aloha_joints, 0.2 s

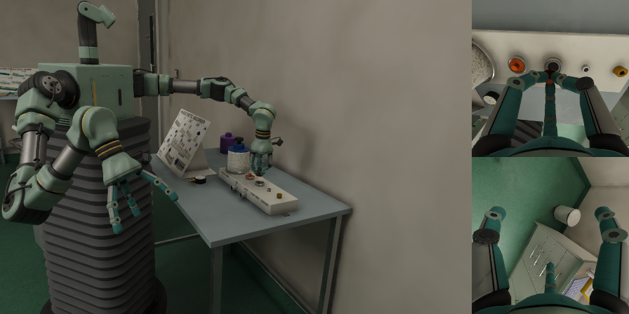R joints 28 35 0 124 102 -152 118, 504 -351 189, 53 0 -85, 70 -56 44, 142, tips 0 -82 147, 71 41 147, -71 41 147. L joints 91 31 -109 65 -112 93 -3, 605 281 111, -4 8 -100, 99 -15 -5, 7, tips 0 10 146, 10 -7 146, -11 -6 146. Torso joints 404. Base. Camera 951 -920 547, -34 89 -29, 93 37 5
[1.584, 0.546, -1.896, 1.140, -1.962, 1.624, -0.054, 0.05, 0.000, 0.010, 0.146, 0.010, -0.007, 0.146, -0.011, -0.006, 0.146, 0.495, 0.603, 0.007, 2.172, 1.779, -2.652, 2.062, 1.00, 0.000, -0.082, 0.147, 0.071, 0.041, 0.147, -0.071, 0.041, 0.147, 0.404, 0.000, 0.000, 0.000]

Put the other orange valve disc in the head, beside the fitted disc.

[1.562, 0.537, -1.892, 1.114, -1.960, 1.599, -0.080, 0.00, 0.000, 0.003, 0.142, 0.001, -0.001, 0.141, -0.001, -0.002, 0.141, 0.495, 0.603, 0.007, 2.172, 1.779, -2.651, 2.062, 1.00, 0.000, -0.082, 0.147, 0.071, 0.041, 0.147, -0.071, 0.041, 0.147, 0.404, 0.000, 0.000, 0.000]
